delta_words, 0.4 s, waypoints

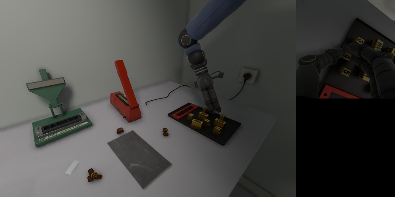R 323 328 567, 35 86 -38, -41 -22 -88, 13, tips 0 -16 176, 15 16 178, -15 21 178. Base. Camera 370, 0 44 90, 100 0 0

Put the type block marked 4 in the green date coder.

R left 1 up 8 near 1 tipaway 0 close 13t500508497i500496498m500490498 B500500500
